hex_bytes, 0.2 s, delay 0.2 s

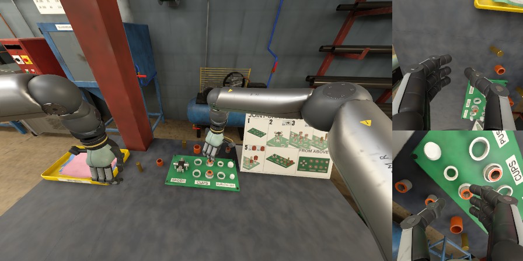R 90 493 453, 0 100 0, -65 -1 -76, 42, tips 0 -30 145, 23 28 146, 0 29 147, -23 28 147. L -282 404 276, 0 100 0, 9 0 100, 23, tips 0 21 145, 23 -19 146, 0 -19 146, -23 -19 146. Base. Head 6 37. Camera 559, 0 61 79, 100 0 0

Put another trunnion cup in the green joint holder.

77671C81980A7F49ACAAE800800800800800800800800800800800800800800800800800800D11800800800800800800800800800800800800800800800800800
